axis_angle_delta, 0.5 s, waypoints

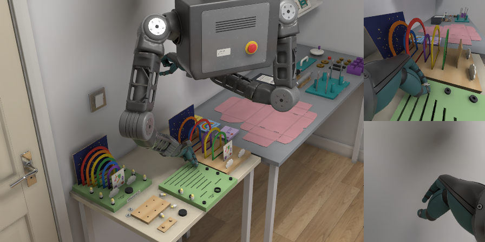R 377 131 403, 51 60 -61, 61 24 75, 11, tips 15 29 124, 15 65 126, 6 44 74, -10 40 66. L 140 62 37, -19 -46 -87, -92 38 0, 1, tips 15 -35 124, 16 -59 126, 7 -44 72, -10 -40 63. Base. Camera -1454 685 1244, 82 -29 -50, -35 -94 -3

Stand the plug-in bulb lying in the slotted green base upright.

right gripper: 1.1; thumb: 0.0 0.0 0.0; index: 0.0 0.0 0.0; middle: 0.0 0.0 0.0; ring: 0.0 0.0 -0.1
left position: -0.8 -0.5 2.4; rotation: 0.12 -0.75 -0.65 24.4; gripper: 0.0; thumb: 0.0 -0.5 -0.1; index: 0.0 0.4 -0.1; middle: 0.0 0.0 -0.3; ring: 0.0 -0.1 -0.2
base: 0.0 0.0 0.0
